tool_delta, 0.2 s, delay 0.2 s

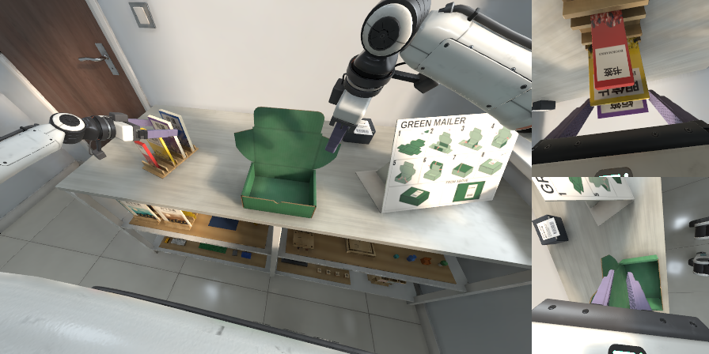R 178 289 373, 5 96 28, -49 26 -83, 30. L -403 389 590, 41 49 77, -88 0 47, 128. Base. Head 11 49. Camera 1315, 0 75 66, 100 0 0

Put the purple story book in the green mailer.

R500500500 L500501500500500500460 B500500500
